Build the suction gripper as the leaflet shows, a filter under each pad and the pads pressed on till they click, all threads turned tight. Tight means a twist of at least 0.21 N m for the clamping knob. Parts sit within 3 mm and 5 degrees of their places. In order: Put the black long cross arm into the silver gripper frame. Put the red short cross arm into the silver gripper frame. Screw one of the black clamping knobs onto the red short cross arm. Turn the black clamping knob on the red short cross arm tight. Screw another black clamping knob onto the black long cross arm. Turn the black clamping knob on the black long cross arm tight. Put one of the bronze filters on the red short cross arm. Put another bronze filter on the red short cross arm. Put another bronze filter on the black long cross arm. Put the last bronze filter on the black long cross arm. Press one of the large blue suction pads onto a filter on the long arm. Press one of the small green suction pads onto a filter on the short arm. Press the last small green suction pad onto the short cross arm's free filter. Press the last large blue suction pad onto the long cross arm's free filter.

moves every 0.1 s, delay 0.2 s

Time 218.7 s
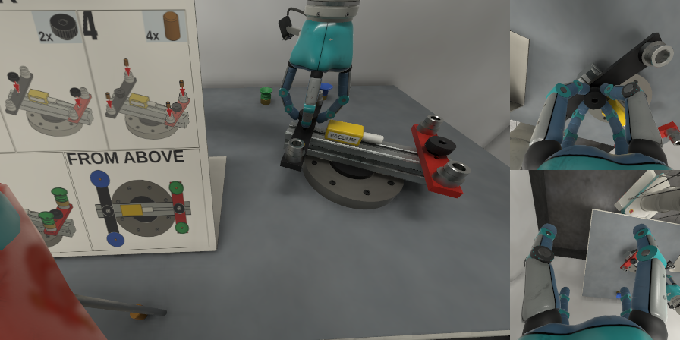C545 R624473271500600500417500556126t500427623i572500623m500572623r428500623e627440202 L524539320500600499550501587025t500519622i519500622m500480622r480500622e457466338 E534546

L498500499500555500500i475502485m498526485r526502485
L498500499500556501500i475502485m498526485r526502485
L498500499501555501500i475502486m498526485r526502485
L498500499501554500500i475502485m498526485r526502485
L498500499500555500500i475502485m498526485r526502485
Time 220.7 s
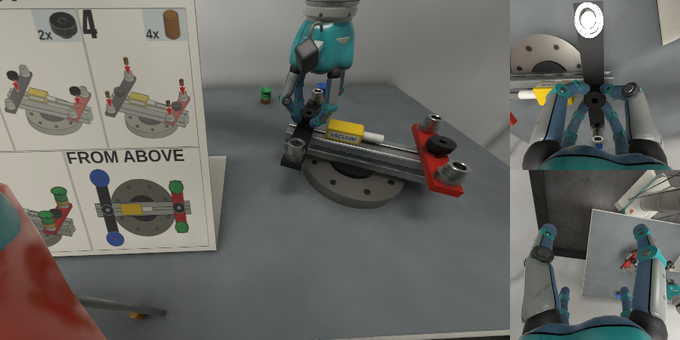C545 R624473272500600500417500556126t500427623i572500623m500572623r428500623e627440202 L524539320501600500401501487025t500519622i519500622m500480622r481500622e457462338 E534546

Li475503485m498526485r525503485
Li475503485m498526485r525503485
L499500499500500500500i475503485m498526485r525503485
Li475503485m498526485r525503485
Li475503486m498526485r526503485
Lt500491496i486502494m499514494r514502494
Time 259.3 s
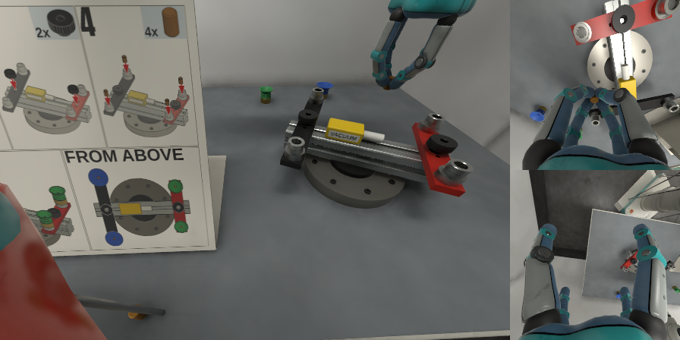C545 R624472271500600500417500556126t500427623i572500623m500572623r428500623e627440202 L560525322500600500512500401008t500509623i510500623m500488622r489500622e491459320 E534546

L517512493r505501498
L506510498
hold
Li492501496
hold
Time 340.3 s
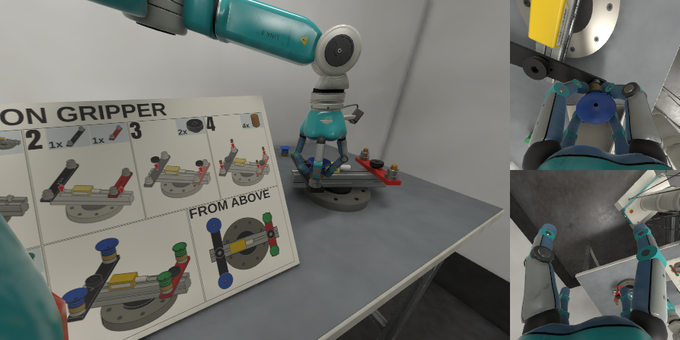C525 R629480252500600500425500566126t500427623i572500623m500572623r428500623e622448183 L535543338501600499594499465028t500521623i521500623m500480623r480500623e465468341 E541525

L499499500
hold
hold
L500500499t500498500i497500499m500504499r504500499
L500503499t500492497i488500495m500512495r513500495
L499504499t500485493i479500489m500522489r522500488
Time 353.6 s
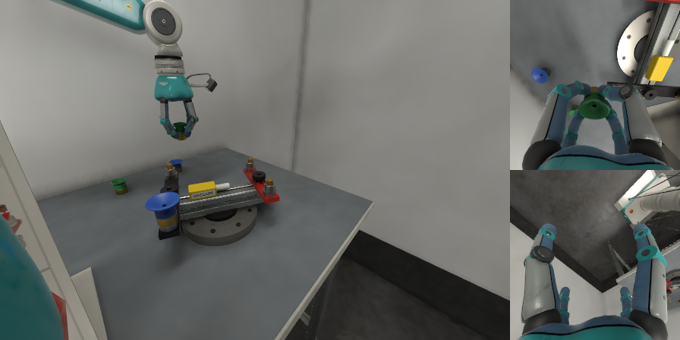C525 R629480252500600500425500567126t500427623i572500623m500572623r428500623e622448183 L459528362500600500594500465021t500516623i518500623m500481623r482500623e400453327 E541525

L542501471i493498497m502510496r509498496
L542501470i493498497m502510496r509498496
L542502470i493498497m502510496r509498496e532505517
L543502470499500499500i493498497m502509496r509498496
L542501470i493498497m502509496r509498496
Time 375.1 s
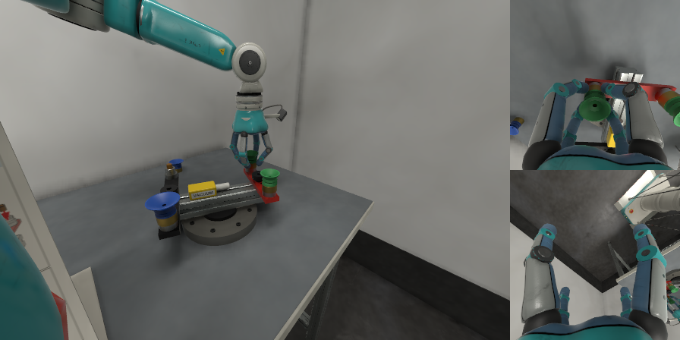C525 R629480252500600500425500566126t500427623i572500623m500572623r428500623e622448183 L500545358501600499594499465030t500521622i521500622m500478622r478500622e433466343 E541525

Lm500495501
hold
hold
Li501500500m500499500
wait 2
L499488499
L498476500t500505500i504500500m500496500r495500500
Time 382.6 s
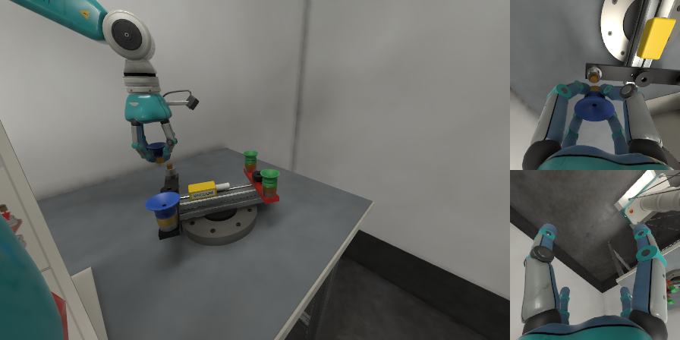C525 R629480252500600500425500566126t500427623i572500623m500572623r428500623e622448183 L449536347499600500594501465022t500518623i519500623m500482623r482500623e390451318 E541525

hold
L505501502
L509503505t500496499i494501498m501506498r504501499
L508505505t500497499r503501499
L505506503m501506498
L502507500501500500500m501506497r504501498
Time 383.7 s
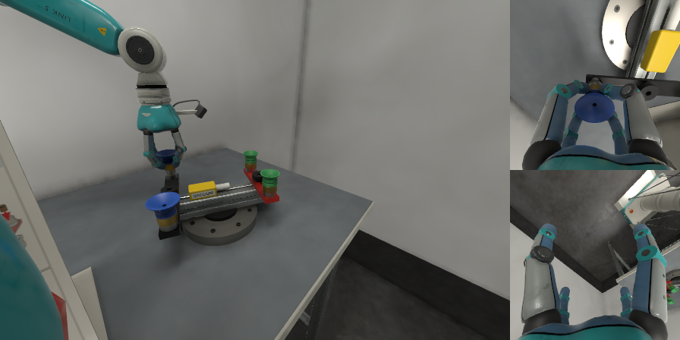C525 R629480252500600500425500567126t500427623i572500623m500572623r428500623e622448183 L452541349499600501594501465025t500519624i520500624m500480624r481500623e393454322 E541525

Li494501498m501506498
L500499500t500496499i495501498m501506498r503501499
Lt500497499i495501498m501505498
Lm501505498r502501499
Li496501498r502501499
L500500499i496501498m501504498r502501499
Li496501498r502501499
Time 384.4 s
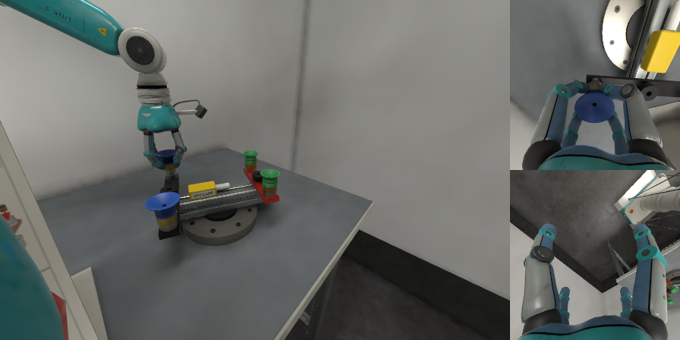C525 R629480252500600500425500566126t500427623i572500623m500572623r428500623e622448183 L452541349499600501594501465026t500519624i520500624m500480624r480500623e393454322 E541525

L499500499i496501499m501504499
L499501500i496501499
L499501500i496501499
L500501499
L500501499
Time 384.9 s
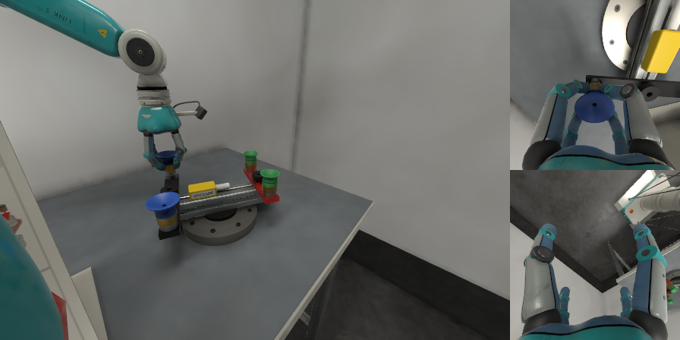C525 R629480252500600500425500566126t500427623i572500623m500572623r428500623e622448183 L452542349499600501594501465026t500519624i520500624m500480624r480500623e393454323 E541525

hold
hold
hold
L500501500t500494497i491501496m501510496r507501497
L500504500t500489495i484501493m501517492r514501494
L499504499t500484492i477501488m501523488r520501490
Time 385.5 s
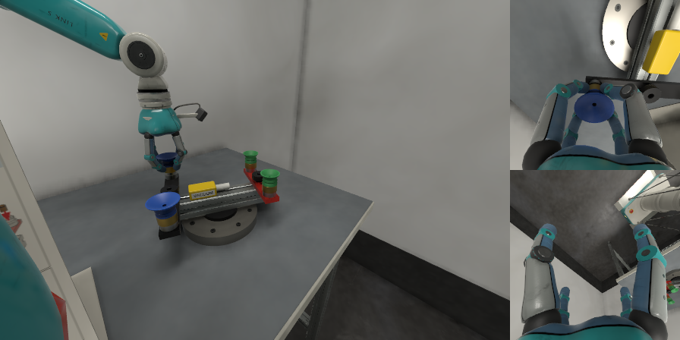C525 R629480252500600500425500566126t500427623i572500623m500572623r428500623e622448183 L452543349499600501594501465026t500519624i520500624m500480624r480500623e394455323 E541525

L499503499t500484492i477501488m501524487r520501490
L500503499i478501488r520501490
L500504499t500483491i477501487m501525486r521501489
L500506499t500482490i474501485m501527484r523501487
L499509500t500480488i472501482m501530481r526501484e505501504
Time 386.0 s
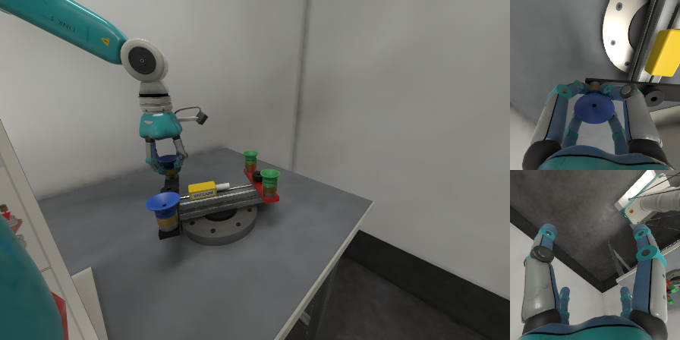C525 R629480252500600500425500566126t500427623i572500623m500572623r428500623e622448183 L452545349499600501594501465024t500518623i519500623m500481624r482500622e394455324 E541525

L499511499t500478487i470501480m501532479r528501482
L499512500i468500479m500533478r529500481
Lt500477485i467500477m500535476r531500479
L499510500t500476485i466500476m500535475r532500478
L499506500m500536475
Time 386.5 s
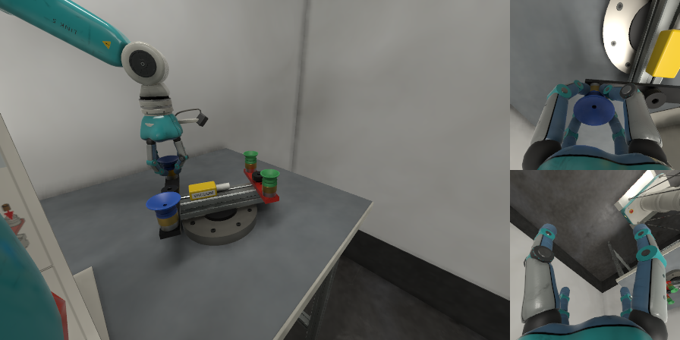C525 R629480252500600500425500566126t500427623i572500623m500572623r428500623e622448183 L452545349500600502594501465023t500517622i518500622m500481623r482500621e395455325 E541525

L499501500t500475484i465500475m500537473r533500477
L499498500i464500474r534500476
L499496499
L499495499
L500495500t500477486i467500478m500534477r531500480
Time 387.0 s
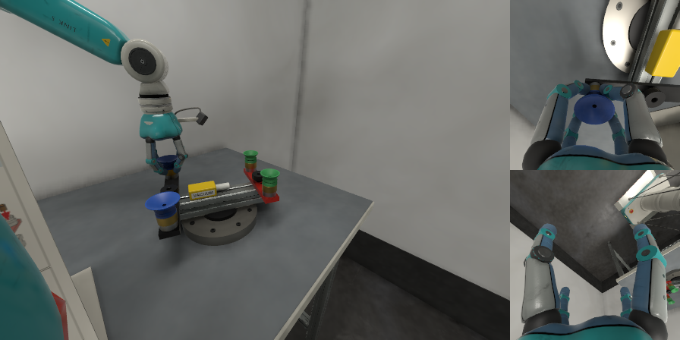C525 R629480252500600500425500567126t500427623i572500623m500572623r428500623e622448182 L452545349499600501594501465023t500518622i518500623m500482623r482500622e394454324 E541525

Lt500475484i465500474m500536474r533500477
Li465500475
Li466500475r532500477
Lt500476485i466500476m500535475
Lt500481490i473500484m500528483r525500485
L499496499t500493497i490500496m500511496r510500496
L499497499t500501500i501500500m500499500r499500500
Lt500502500i502500500m500498500r498500500
Lt500503499i503500499m500497499r497500499
Lt500503499i503500499m500497499r497500499
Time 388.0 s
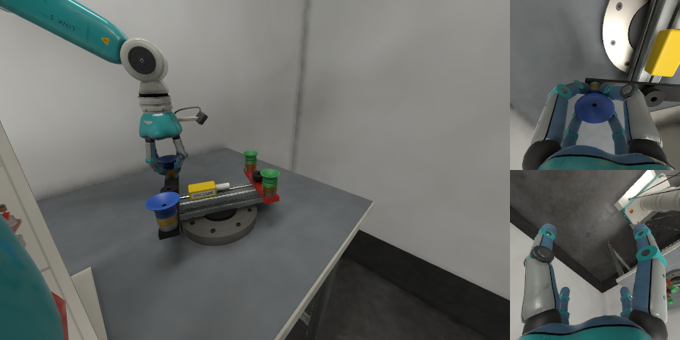C525 R629480252500600500425500566126t500427623i572500623m500572623r428500623e622448183 L452544349499600501594501465026t500520623i520500624m500480624r480500623e394454324 E541525

L500499499t500512500i512500500m500488500r488500500
Lt500515500i515500500m500485500r485500501
hold
hold
Lt500502500
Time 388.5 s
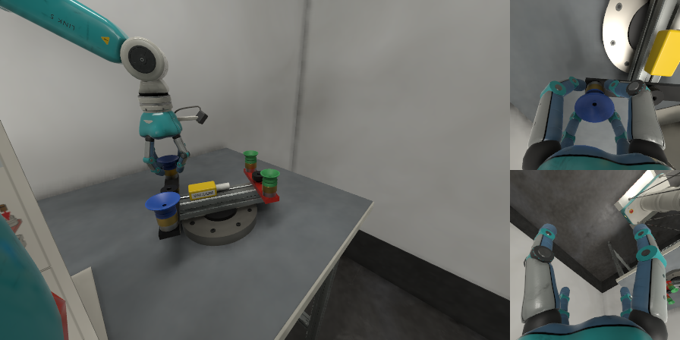C525 R629480252500600500425500566126t500427623i572500623m500572623r428500623e622448183 L452544349499600501594501465051t500533623i531500623m500468623r469500623e394454324 E541525

hold
hold
hold
L499489499
L499477500t500505500i505500500m500496500r495500500
L500465501t500513500i513500500m500487500r487500500
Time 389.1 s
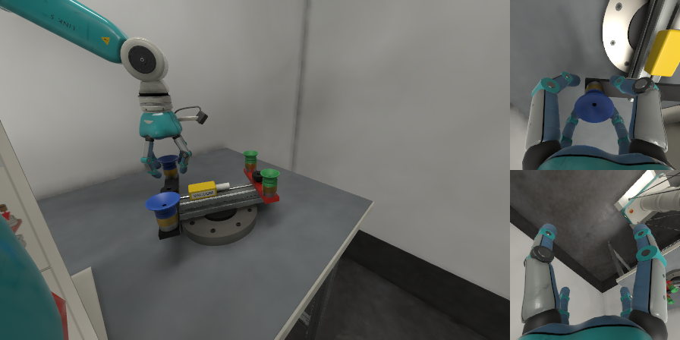C525 R629480252500600500425500567126t500427623i572500623m500572623r428500623e622448183 L452544349499600500594501465060t500536623i537500623m500463623r464500623e394454324 E541525

L500457502t500520500i520500500m500480500r480500500
L499453506
L500452510
L500454511t500503500i504500500
L500459511
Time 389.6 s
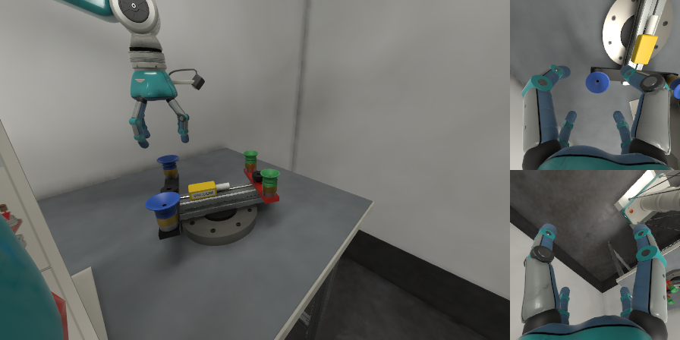C525 R629480252500600500425500566126t500427623i572500623m500572623r428500623e622448183 L452523351499600501594501465096t500555623i554500623m500446624r446500623e391450319 E541525

L500469509
L500480506
L500490503
L500496500
hold
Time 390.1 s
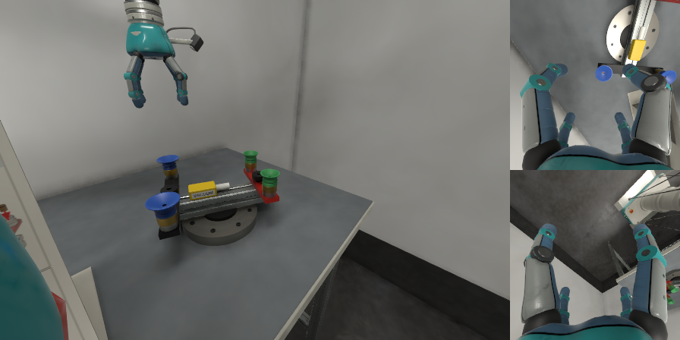C525 R629480252500600500425500566126t500427623i572500623m500572623r428500623e622448183 L453507356499600501594501465100t500557623i557500623m500443623r444500623e391448318 E541525

hold
hold
hold
hold
hold
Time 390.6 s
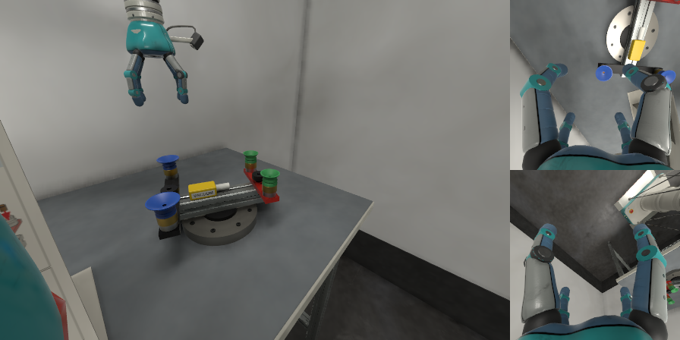C525 R629480252500600500425500566126t500427623i572500623m500572623r428500623e622448183 L453507356499600501594501465100t500557623i557500623m500443623r444500623e391448318 E541525

hold
hold
hold
hold
hold
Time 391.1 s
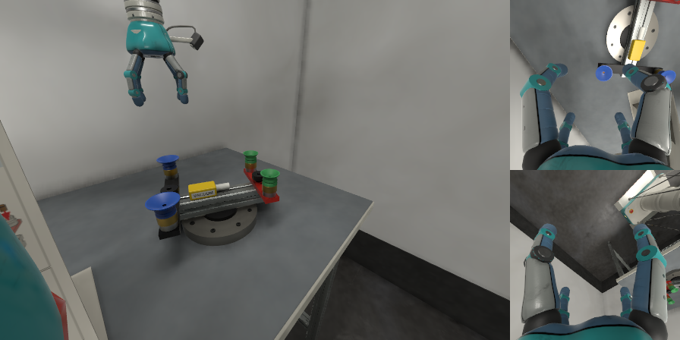C525 R629480252500600500425500566126t500427623i572500623m500572623r428500623e622448183 L453507356499600501594501465100t500557623i557500623m500443623r444500623e391448318 E541525

done
